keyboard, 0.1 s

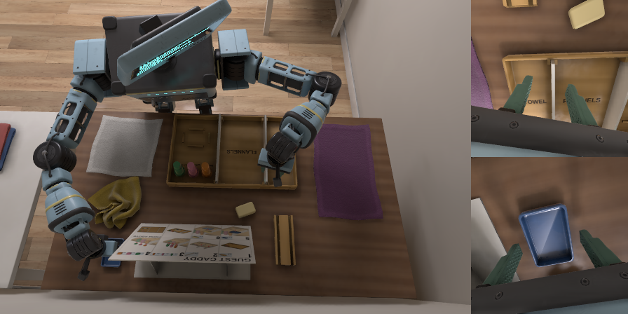R -438 1118 105, 0 100 0, -100 0 1, 90. L 142 994 369, -1 100 1, -96 -1 28, 52. Base. Camera 1157, 1 92 39, 100 -1 0

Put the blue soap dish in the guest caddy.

R> f3 s1
